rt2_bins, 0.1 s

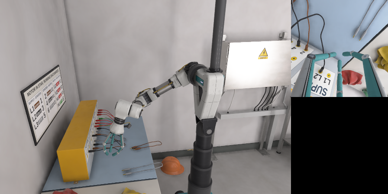R 589 69 971, 31 1 -95, -5 100 0, 24, tips 0 -19 199, 16 9 199, -16 10 199. Base. Camera 477 1030 1675, -10 -93 -36, -99 11 -3

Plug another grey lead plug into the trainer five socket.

0 114 131 118 127 140 132 218 128 128 128 128 128 128 128 128 128 128 128 128
